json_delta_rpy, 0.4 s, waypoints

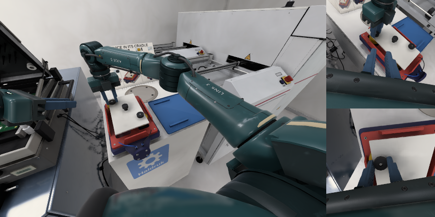R 586 -9 124, 0 0 -100, 13 -99 0, 28. L 468 101 227, 53 -65 -55, -77 -64 1, 20. Base. Head -27 40. Camera 105 -38 428, 68 -34 -65, -45 -89 0

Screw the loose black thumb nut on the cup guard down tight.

{"right": {"position": {"x": -1.4, "y": 1.6, "z": 1.0}, "rotation": {"roll": -0.6, "pitch": -0.1, "yaw": -45.6}, "grip": 0.00}, "left": {"position": {"x": -0.6, "y": 0.2, "z": 0.3}, "grip": 0.19}, "base": {"forward": -0.3, "left": -0.2, "turn_left": 0.0}}
